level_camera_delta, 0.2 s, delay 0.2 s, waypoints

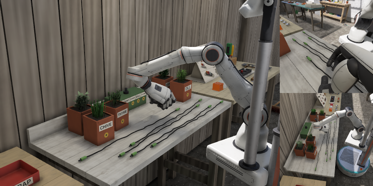R 131 648 1667, 8 86 50, 97 5 -24, 20, tips 24 37 154, 24 95 156, 9 62 105, -14 57 93, -30 55 84. Base. Camera 1573, 0 33 95, 100 0 0

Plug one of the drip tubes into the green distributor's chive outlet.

R544522541495530499502t500499500i499502500m500500500r499500501l500500501 B500500500
